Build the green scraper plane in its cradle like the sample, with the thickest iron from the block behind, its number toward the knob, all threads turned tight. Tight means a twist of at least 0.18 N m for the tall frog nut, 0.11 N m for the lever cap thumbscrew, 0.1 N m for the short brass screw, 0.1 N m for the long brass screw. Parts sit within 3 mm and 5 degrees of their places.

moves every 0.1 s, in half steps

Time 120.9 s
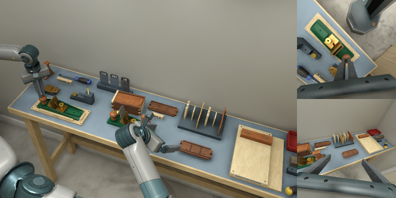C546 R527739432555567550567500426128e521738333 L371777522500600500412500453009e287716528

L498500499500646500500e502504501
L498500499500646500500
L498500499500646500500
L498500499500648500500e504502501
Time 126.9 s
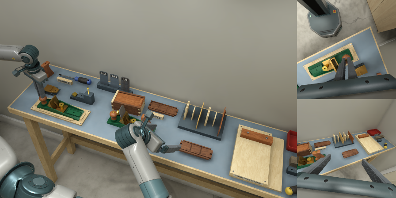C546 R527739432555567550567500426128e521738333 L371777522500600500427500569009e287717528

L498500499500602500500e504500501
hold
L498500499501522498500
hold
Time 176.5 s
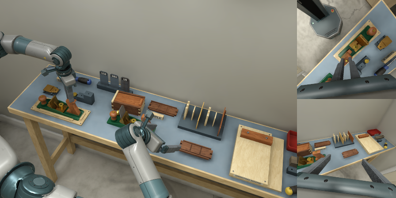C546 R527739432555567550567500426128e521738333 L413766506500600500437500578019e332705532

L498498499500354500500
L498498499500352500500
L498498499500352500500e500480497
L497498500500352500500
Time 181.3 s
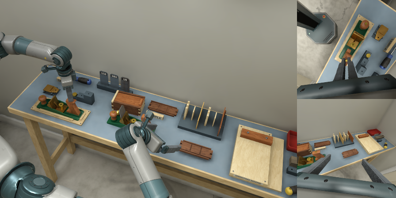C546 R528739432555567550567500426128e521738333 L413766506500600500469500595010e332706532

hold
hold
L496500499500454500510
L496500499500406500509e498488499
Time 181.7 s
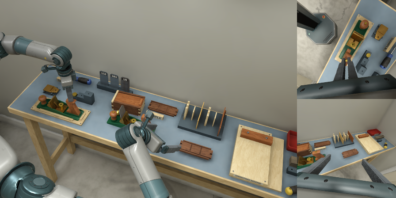C546 R528739432555567550567500426128e521738333 L413766506500600500467500594011e332706532

L496498499500370500500
L497496500500356500500
L498498499500354500500e500480497
L498498499500352500500
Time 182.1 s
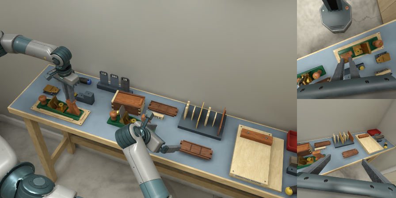C546 R527739432555567550567500426128e521738333 L413766506500600500416500555019e332703532

L498498499500352500500
L497498500500352500500
L497498500498354499500e501480496
L497498500500354500500
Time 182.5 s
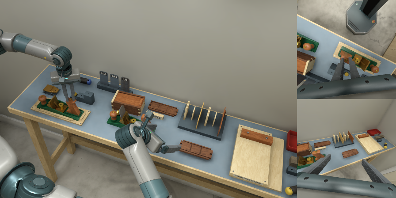C546 R528739432555567550567500426128e521738333 L413766506500600500403500475019e332700531

L497498500500354500500
L497498498500352500500
L498498499501352498500
L497498500501352498500e498480496
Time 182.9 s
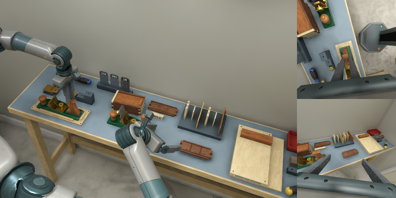C546 R528739432555567550567500426128e521738333 L413766506500600500453500412019e332697531

L497498500500352500500
L497498500500352500500
L496498499500352500500e502476494
L497498498500354500500
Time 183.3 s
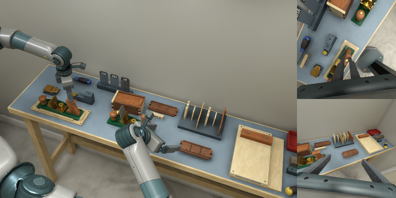C546 R527739432555567550567500426128e521738333 L413766506500600500533500406019e331693530

L497500498500354500500
L498498499500354500500
L497500500501352498500e502474491
L497498500501352498500
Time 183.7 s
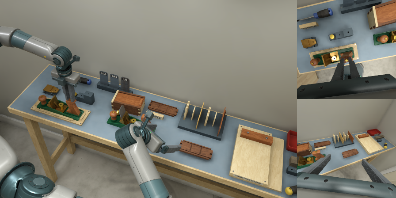C546 R528739432555567550567500426128e521738333 L413767506500600500595500470019e331689529

L497498500500352500500
L497498498500368500481
L498498499500444500500
L497498500500534500500e500506503
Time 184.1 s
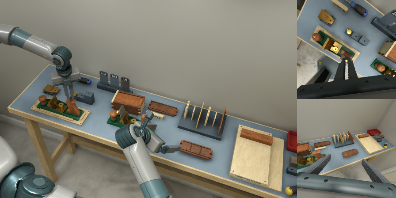C546 R528739432555567550567500426128e521738333 L413766506500600500592500540010e331685528

L496500499500604500500
L496500499500634500500
L496500499500644500500
L496500499500646500500e502524507
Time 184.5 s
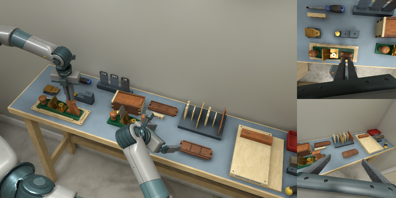C546 R528739432555567550567500426128e521738333 L413766506500600500599500487010e331689529

L496500499500648500500
L496500499500648500500
L496500499500648500500
L496500499500648500500
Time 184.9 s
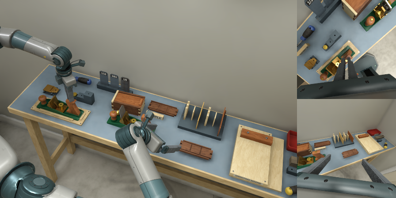C546 R528739432555567550567500426128e521738333 L413766506500600500557500418010e331693530

L496500499500646500500e503524505
L496500499500646500500
L494500501500646500500
L494500501500648500500e502522504
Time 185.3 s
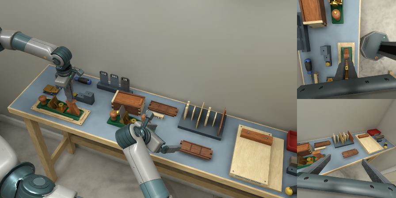C546 R528739432555567550567500426128e521738333 L413766506500600500469500405010e331697531

L494500501500648500500
L494500501500648500500
L494500501502648501500
L494500501503648500500e506516502
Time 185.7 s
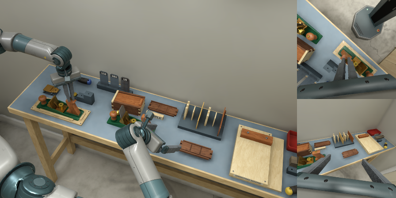C546 R528739431555567550567500426128e521738333 L413767506500600499409500459010e331700531

L494500501501648498500
L496500502500646500500
L496500502500646500500
L496500502502646501500e506516502
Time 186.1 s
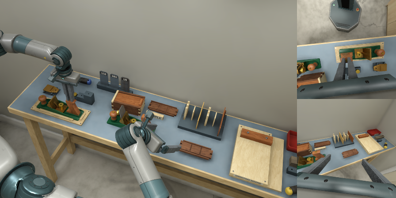C546 R528739431555567550567500426128e521738333 L413767506500600499405501530010e331703532

L496500502503648500500
L496500502503640500500
L497500500502602501500
hold
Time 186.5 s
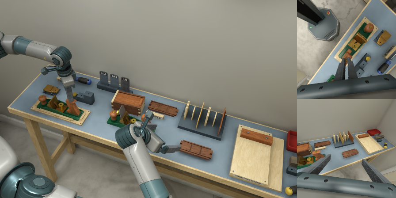C546 R528739431555567550567500426128e521738333 L413767506500600500456500590010e332706532

L497500500500522500500
hold
hold
hold
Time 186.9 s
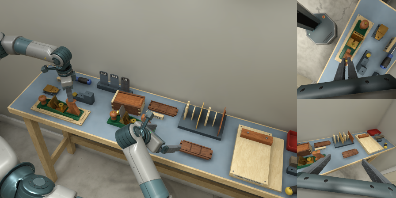C546 R527739432555567550567500426128e521738333 L413767506500600500471500596010e332706532

hold
L496498499500454500510
L496498499500408500509e498486499
L496498499500370500500
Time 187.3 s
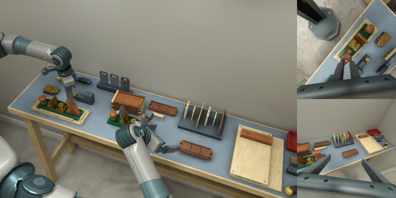C546 R528739432555567550567500426128e521738333 L413767506500600500453500588019e332705532

L497498500500358500500
L498498499500354500500
L498498499500354500500e500482497
L498498499500354500500
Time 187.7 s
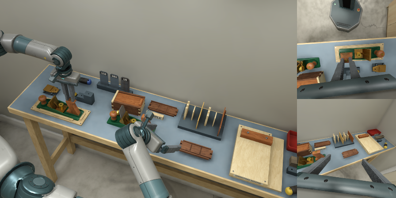C546 R528739432555567550567500426128e521738333 L413767506500600500401500517019e332703532

L496498499500352500500
L497498500498352499500
L497498500498352499500e497484498
L497498500500352500500
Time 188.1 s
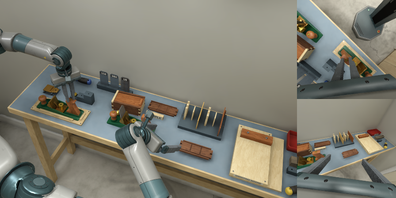C546 R528739432555567550567500426128e521738333 L413767506500600500421500438019e331700531

L498498499500352500500
L497500498500354500500e501478496
L498498499500354500500
L496498499500354500500
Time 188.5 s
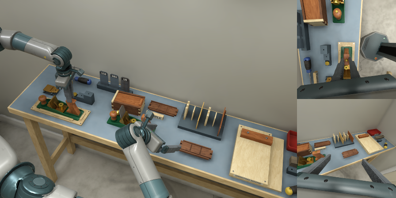C546 R528739432555567550567500426128e521738333 L413767506500600500492500400019e331696531

L497498500500352500500
L496498499500352500500e499476494
L497498500500352500500
L498498499500352500500
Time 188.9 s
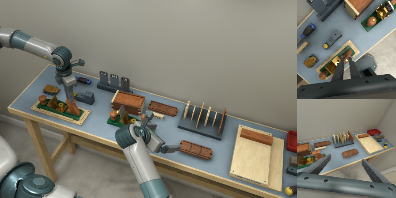C546 R528739432555567550567500426128e521738333 L413767506500600500560500420019e331692530

L497498500500352500500
L497498500500352500500e502472491
L497498500500354500500
L497498498500354500500
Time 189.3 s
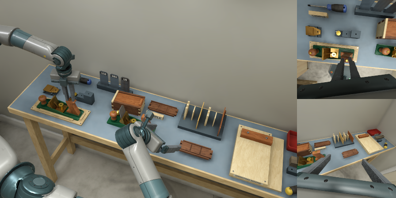C546 R528739432555567550567500426128e521738333 L413767506500600499600500501019e331688528

L497498498500368500481
L498498499500444500500
L497500500500534500500
L496500499500604500500e502520507
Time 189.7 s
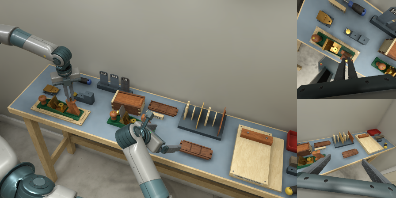C546 R528739432555567550567500426128e521738333 L413766506500600500594500533010e331686528

L496500499500634500500
L496500499501644498500
L496500499501646498500
L496500499500648500500e502526507
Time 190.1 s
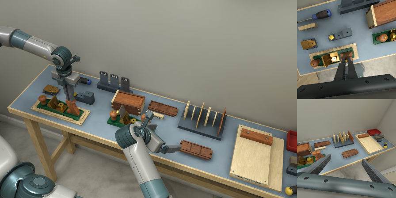C546 R528739432555567550567500426128e521738333 L413767506500600500591500458010e331690529

L496500499500648500500
L496500499500648500500
L496500499500646500500
L496500499500646500500e503524505
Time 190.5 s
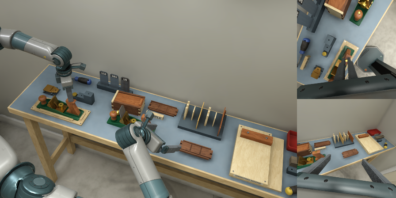C546 R528739432555567550567500426128e521738333 L413767506500600500520500402010e331694530

L496500499500646500500
L496500499500648500500
L494500501500648500500
L494500501501648498500e502522504
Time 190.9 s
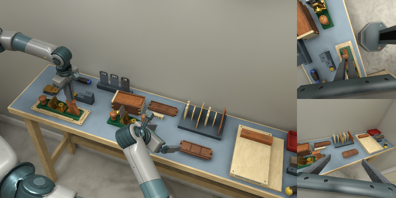C546 R528739432555567550567500426128e521738333 L413767506500600500450500414010e331698531

L494500501501648498500
L494498501501648498500
L494498501502648501500
L494498501502646501500e506516502
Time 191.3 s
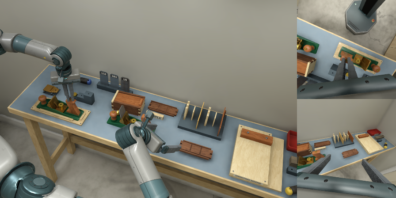C546 R528739432555567550567500426128e521738333 L413767506501600500401501489010e331701532

L494498501502646501500
L496498499502646501500
L496498499502648501500e506516502
L496498499502648501500
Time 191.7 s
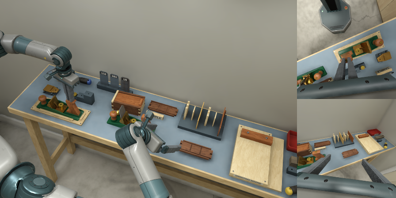C546 R528739432555567550567500426128e521738333 L413767506500600500425500566010e332704532

L496498499500640500500
L496498499500602500500
hold
L496498499500522500500
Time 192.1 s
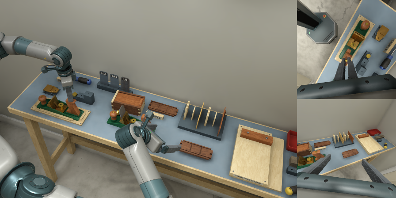C546 R528739432555567550567500426128e521738333 L413767506500600500468500595010e332706532

hold
hold
hold
L496498499500454500510e501490498
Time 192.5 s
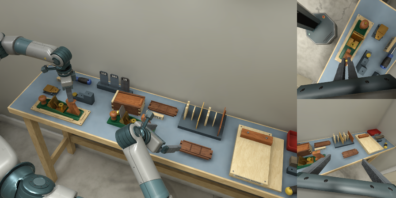C546 R528739432555567550567500426128e521738333 L413767506500600500470500596012e332706532

L496498499500408500509
L497498500500372500500
L497498500500360500500
L498498499500358500500e502482497
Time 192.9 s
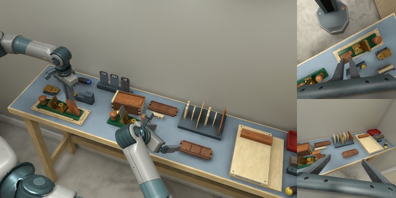C546 R527739432555567550567500426128e521738333 L413767506500600500417500556019e332704532

L498498499500356500500
L498498499500356500500
L497498500500354500500e500482497
L497498500498356499500
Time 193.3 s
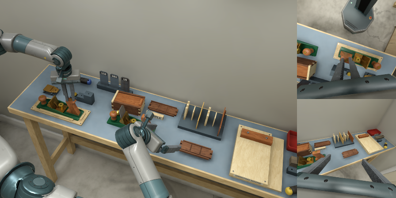C546 R528739432555567550567500426128e521738333 L413767506500600500401500488019e332701532

L497498500498356499500
L496498499500356500500e500482497
L498498499500370500481
L498498499500444500500
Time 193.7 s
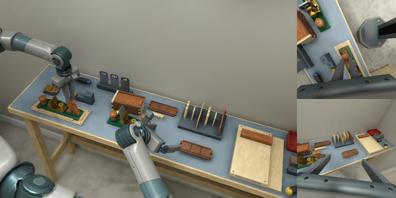C546 R527739432555567550567500426128e521738333 L413767506500600500445500416010e331698531

L498500499501532498500
L497498498500602500500e500514503
L497498498500632500500
L497498498500642500500
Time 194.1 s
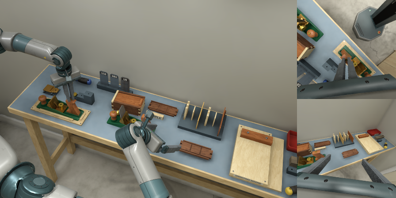C546 R528739432555567550567500426128e521738333 L413767506500600500412500453010e331699531

L497498498500644500500e502522504
L497498498500644500500
L497498498500644500500e503516502
L494498498500646500500
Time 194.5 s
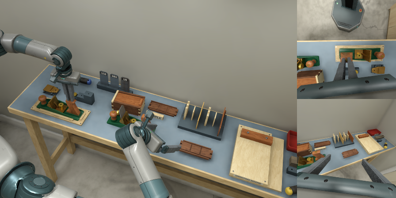C546 R528739432555567550567500426128e521738333 L413767506500600500405500531010e332702532

L494498498500646500500
L496498499500646500500
L496498499500638500500e507514501
L496498502500600500500
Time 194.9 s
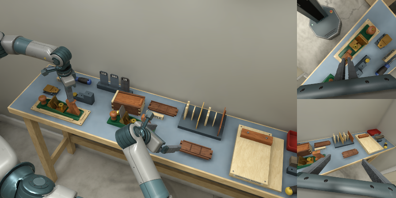C546 R528739432555567550567500426128e521738333 L413767506500600500448501586010e332705532

L497498500502556501500
hold
hold
hold
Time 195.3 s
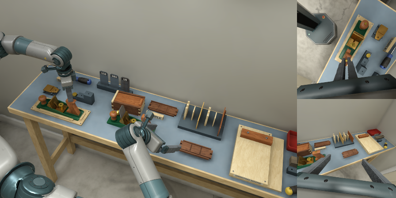C546 R528739432555567550567500426128e521738333 L413766506500600500471500596009e332705532

hold
L497500500498500499510
hold
hold
hold
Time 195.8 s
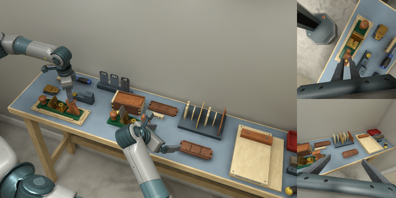C546 R527739432555567550567500426128e521738333 L413767506500600499471501596019e332706532

hold
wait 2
L496468499
L496442499501492498500
L498440499501454498500
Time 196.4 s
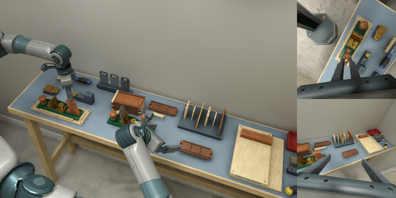C546 R528739432555567550567500426128e521738333 L413763506500600499470501595019e332704532

L498462499500412500500
L497486498499378502500e504476495
L497496500499362502525e501476496
L497500500500358500500
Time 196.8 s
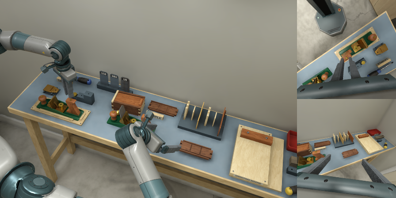C546 R528739432555567550567500426128e521738333 L413759506500600500423500564033e332699531

L497498500500356500500
L496498499500356500500e497474495
L496498499500356500500
L498498499500356500500
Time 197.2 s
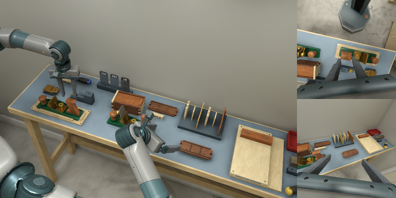C546 R527739432555567550567500426128e521738333 L413759506500600500401500488044e331695530

L498498499500356500500
L498498499500356500500e499476494
L496498499500356500500
L496498499500356500500
